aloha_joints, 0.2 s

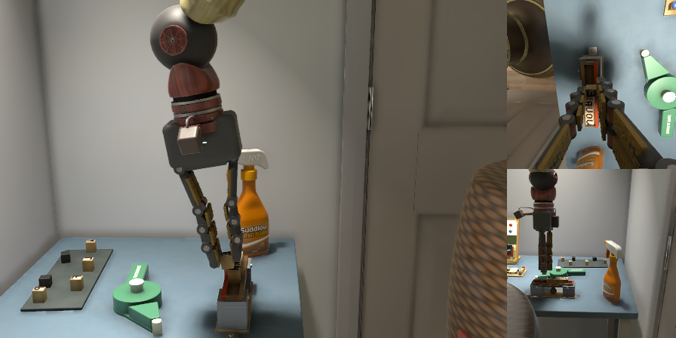R joints 24 1 66 76 -3 46 80, 453 -197 103, -16 3 -99, 96 -21 -16, 15. Torso joints 127. Base. Camera 542 492 381, -18 -95 -24, -98 19 -1
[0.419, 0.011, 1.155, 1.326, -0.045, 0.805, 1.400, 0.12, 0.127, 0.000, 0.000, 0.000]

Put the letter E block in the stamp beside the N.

[0.417, 0.013, 1.155, 1.332, -0.046, 0.813, 1.413, 0.00, 0.127, 0.000, 0.000, 0.000]
